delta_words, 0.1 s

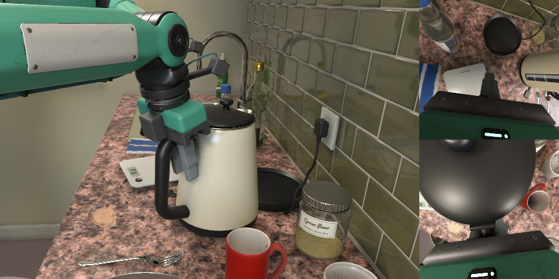R -32 249 508, 19 97 17, 66 0 -75, 23. L -39 255 779, 46 87 -16, 3 -19 -98, 0. Camera 403, 1 36 93, 100 -3 0

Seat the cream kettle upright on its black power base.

R right 27 up 7 away 34 tipaway 1 tipright 2 close 22 L left 29 up 14 away 20 tipaway 0 open 1
